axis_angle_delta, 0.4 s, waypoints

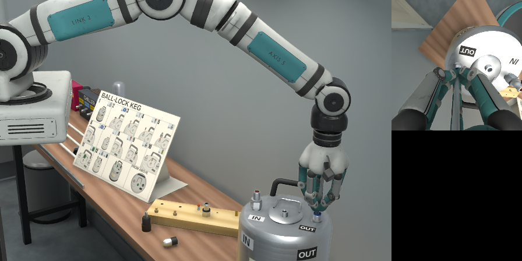R 717 -201 279, 0 0 -100, -30 95 0, 3, tips 0 -9 146, 10 -3 148, 6 8 146, -5 8 148, -8 -1 149. Base. Camera 252 -1190 859, 17 92 -36, 99 -17 2

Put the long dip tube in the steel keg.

position: 0.0 0.0 -0.9; rotation: -0.81 0.56 0.18 0.3; gripper: 0.0; thumb: 0.0 0.8 -0.4; index: -0.7 0.2 -0.4; middle: -0.7 -0.9 -0.6; ring: 0.5 -0.8 -0.5; little: 1.3 0.5 -0.8
